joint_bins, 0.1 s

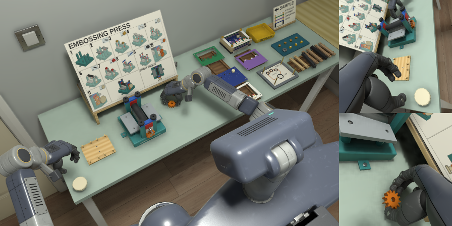R joints 30 60 -63 56 70 -58 -32, 651 -155 16, 3 3 -100, 72 70 4, 32, tips 15 23 124, 24 69 125, 6 70 125, -10 40 65, -21 39 59. L joints 73 85 -72 78 112 -85 -53, 482 357 202, 0 0 -100, -50 87 0, 33, tips 15 -23 124, 24 -71 126, 6 -71 126, -10 -40 66, -22 -39 59. Torso joints 529. Base. Camera -83 301 1124, 50 -30 -81, -52 -86 0

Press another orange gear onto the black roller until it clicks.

128 128 128 128 128 128 128 40 128 128 128 128 128 128 128 128 128 128 128 127 129 128 127 128 128 128 128 128 128 128 89 128 128 128 128 128 128 128 128 128 128 128 128 128 128 128 128 128 128 128
